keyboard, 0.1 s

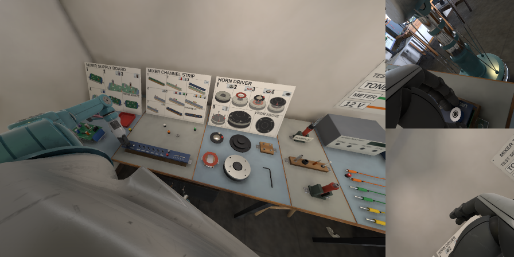R 478 192 83, -82 -10 57, 57 -2 82, 96, tips 15 -12 123, 21 106 124, 4 106 125. L -370 583 397, 0 100 0, -69 0 73, 29, tips 15 -25 124, 24 -67 125, 7 -69 125. Base. Head 35 50. Camera 641, 0 77 64, 100 0 0

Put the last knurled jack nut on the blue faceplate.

L> r6 x5
